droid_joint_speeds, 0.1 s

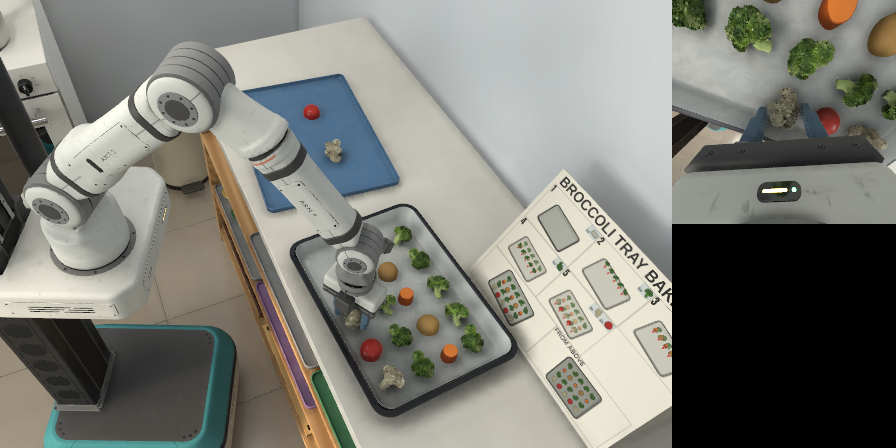R joints 14 40 104 0 37 -70, 581 -127 32, 0 0 -100, 83 -56 0, 49. Torso joints 534. Base. Camera 514 -705 1030, 3 63 -78, 100 0 4

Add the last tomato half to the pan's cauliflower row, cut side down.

[-0.11, -0.34, 0.03, 0.00, 0.30, 0.11, 0.55, -0.001, 0.000, 0.000, 0.00]
